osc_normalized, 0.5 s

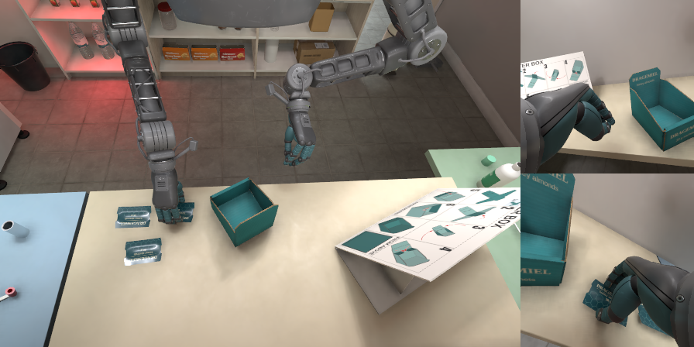R 334 -197 17, 5 11 -99, 99 -10 4, 44, tips 15 17 124, 21 77 126, 4 75 126, -12 76 122. L 248 114 114, 40 -30 -87, -88 -39 -27, 0, tips 11 -44 121, 21 -49 125, 3 -51 126, -13 -51 121. Camera 660 -44 745, -51 10 -86, 9 99 7

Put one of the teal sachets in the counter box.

[-0.002, -0.004, -0.009, 0.000, 0.000, 0.000, 0.46, 0.002, 0.035, 0.000, 0.000, -0.069, 0.000, 0.000, -0.053, -0.001, 0.000, -0.050, 0.000, 0.000, 0.000, 0.000, 0.000, 0.000, 0.000, 1.00, 0.000, 0.000, 0.000, 0.000, 0.000, 0.000, 0.000, 0.000, 0.000, 0.000, 0.000, 0.000]
